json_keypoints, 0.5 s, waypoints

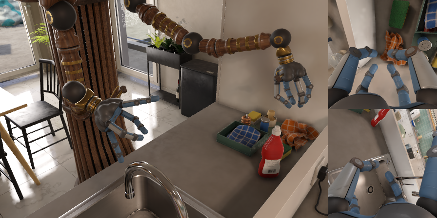R 648 -387 1135, 83 29 -47, 40 -90 15, 29, tips 0 -25 179, 146 0 157, 0 24 178, -143 0 160. L 1021 204 1116, 41 -4 -91, -71 -64 -29, 46, tips 0 33 178, 32 0 179, 0 -33 179, -33 0 179. Base. Camera 1223 -991 1686, -54 69 -48, 80 60 -3
{"right": {"points": [548.3, -421.5, 1191.3, 638.4, -364.5, 1130.9, 658.2, -409.1, 1138.4], "thumb": [0.0, -24.7, 178.9], "index": [146.3, 0.0, 157.4], "middle": [0.3, 24.3, 178.3], "ring": [-143.4, 0.0, 159.9]}, "left": {"points": [972.6, 208.8, 1225.7, 997.9, 183.0, 1106.6, 1045.0, 225.2, 1125.8], "thumb": [0.0, 32.9, 178.5], "index": [32.0, -0.3, 179.0], "middle": [0.2, -32.8, 178.8], "ring": [-32.8, 0.0, 178.9]}, "base": [0.0, 0.0, 0.000]}

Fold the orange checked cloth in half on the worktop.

{"right": {"points": [548.5, -421.8, 1190.8, 638.4, -364.5, 1130.4, 658.4, -409.4, 1138.0], "thumb": [0.0, -24.9, 179.0], "index": [146.3, 0.0, 157.5], "middle": [0.3, 24.7, 178.5], "ring": [-146.4, 0.0, 157.0]}, "left": {"points": [978.4, 203.9, 1089.4, 1003.8, 178.1, 970.4, 1050.6, 220.0, 989.4], "index": [32.4, -0.3, 179.1], "middle": [0.2, -32.4, 179.0], "ring": [-33.2, 0.0, 179.1]}, "base": [0.2, 0.0, 0.000]}
